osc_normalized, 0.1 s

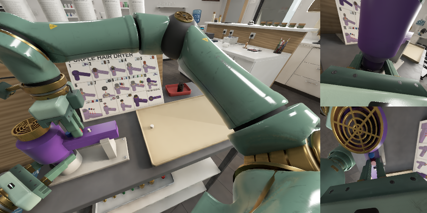R 501 -25 158, -1 0 -100, 93 -36 -1, 15. L 532 43 66, 40 -91 -8, -92 -40 0, 53. Base. Head -42 39. Camera 191 -57 409, 58 -52 -62, -67 -75 0

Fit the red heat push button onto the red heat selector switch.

[0.000, 0.000, 0.000, 0.000, 0.000, 0.000, 0.86, 0.000, 0.000, 0.000, 0.000, 0.000, 0.000, 0.20, 0.000, 0.000, 0.000, 0.000, 0.000]
